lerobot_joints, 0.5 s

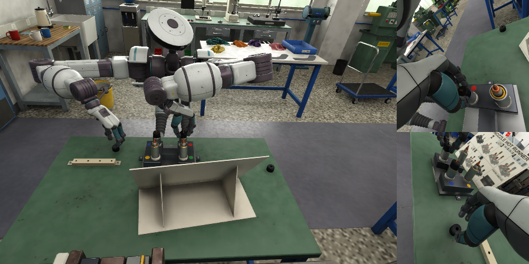R joints 128 80 -83 130 95 -59 0, 587 -260 65, 0 0 -100, 64 77 0, 39, tips 21 29 153, 34 88 155, 9 88 154. L joints 151 23 -104 106 122 -115 -160, 606 55 121, 0 0 -100, 50 -87 0, 23, tips 22 -37 152, 34 -80 154, 8 -80 154. Torso joints 249. Base. Camera 1422 32 717, -81 9 -58, 7 100 6
{"right_j1.pos": 128.0, "right_j2.pos": 80.4, "right_j3.pos": -82.9, "right_j4.pos": 130.4, "right_j5.pos": 94.8, "right_j6.pos": -58.7, "right_j7.pos": 0.3, "right_grip.pos": 33, "right_thumb_x.pos": 21.4, "right_thumb_y.pos": 28.6, "right_thumb_z.pos": 153.5, "right_index_x.pos": 33.5, "right_index_y.pos": 87.8, "right_index_z.pos": 154.5, "right_middle_x.pos": 8.6, "right_middle_y.pos": 87.9, "right_middle_z.pos": 154.2, "left_j1.pos": 150.7, "left_j2.pos": 23.1, "left_j3.pos": -103.8, "left_j4.pos": 106.0, "left_j5.pos": 121.9, "left_j6.pos": -115.3, "left_j7.pos": -159.6, "left_grip.pos": 19, "left_thumb_x.pos": 21.8, "left_thumb_y.pos": -37.2, "left_thumb_z.pos": 152.5, "left_index_x.pos": 34.2, "left_index_y.pos": -80.2, "left_index_z.pos": 154.1, "left_middle_x.pos": 8.5, "left_middle_y.pos": -80.2, "left_middle_z.pos": 153.9, "t1.pos": 248.8, "forward.pos": 0.0, "left.pos": 0.0, "turn_left.pos": 0.0}

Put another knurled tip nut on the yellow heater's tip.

{"right_j1.pos": 127.9, "right_j2.pos": 80.4, "right_j3.pos": -82.9, "right_j4.pos": 130.4, "right_j5.pos": 94.8, "right_j6.pos": -58.7, "right_j7.pos": 0.2, "right_grip.pos": 33, "right_thumb_x.pos": 21.5, "right_thumb_y.pos": 28.3, "right_thumb_z.pos": 153.5, "right_index_x.pos": 33.6, "right_index_y.pos": 88.2, "right_index_z.pos": 154.5, "right_middle_x.pos": 8.6, "right_middle_y.pos": 88.0, "right_middle_z.pos": 154.1, "left_j1.pos": 150.7, "left_j2.pos": 23.0, "left_j3.pos": -103.9, "left_j4.pos": 105.9, "left_j5.pos": 122.1, "left_j6.pos": -115.2, "left_j7.pos": -158.8, "left_grip.pos": 21, "left_thumb_x.pos": 21.8, "left_thumb_y.pos": -36.0, "left_thumb_z.pos": 152.5, "left_index_x.pos": 34.1, "left_index_y.pos": -81.3, "left_index_z.pos": 154.1, "left_middle_x.pos": 8.5, "left_middle_y.pos": -81.2, "left_middle_z.pos": 154.0, "t1.pos": 248.8, "forward.pos": -0.1, "left.pos": 0.1, "turn_left.pos": 0.0}
